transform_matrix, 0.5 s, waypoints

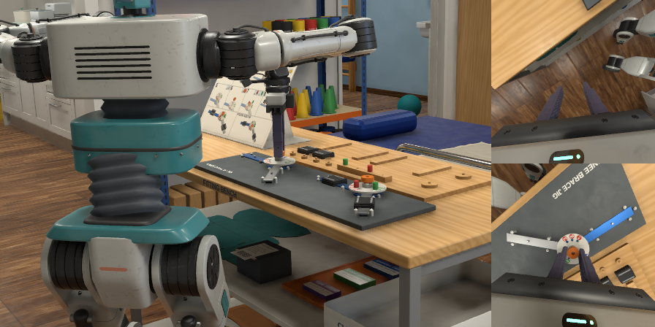R 434 -253 58, 0 0 -100, 100 5 0, 28. L 455 237 162, 0 0 -100, -93 -36 0, 50. Base. Camera -1529 -617 522, 94 22 -24, 22 -98 -4
right matrix: -0.051 0.999 -0.002 0.434 0.999 0.051 0.003 -0.253 0.003 -0.002 -1.000 0.058; gripper: 0.028
left matrix: 0.360 -0.933 -0.001 0.455 -0.933 -0.360 0.000 0.237 -0.001 0.001 -1.000 0.162; gripper: 0.050
base: 0.000 0.000 0.000

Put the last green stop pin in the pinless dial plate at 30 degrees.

right matrix: -0.038 0.999 0.006 0.435 0.999 0.038 -0.001 -0.253 -0.001 0.006 -1.000 0.058; gripper: 0.043
left matrix: 0.361 -0.933 0.001 0.455 -0.933 -0.361 -0.002 0.237 0.002 0.000 -1.000 0.162
